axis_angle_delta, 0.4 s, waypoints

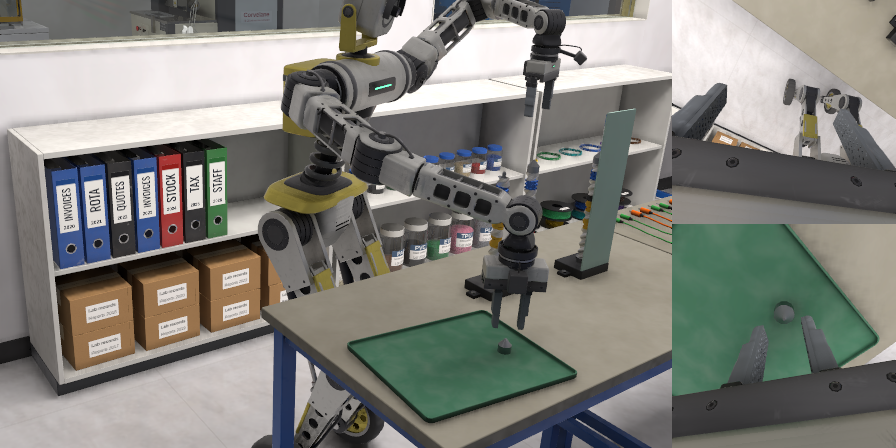R 594 -311 68, 0 0 -100, 86 51 0, 36. L 378 317 332, 0 0 -100, 0 -100 0, 110. Base. Camera 1030 -1572 741, -51 78 -36, 83 56 4

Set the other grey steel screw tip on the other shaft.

right position: 0.1 -0.1 -5.0; rotation: -0.83 -0.50 -0.25 0.3
left position: 0.0 0.0 0.0
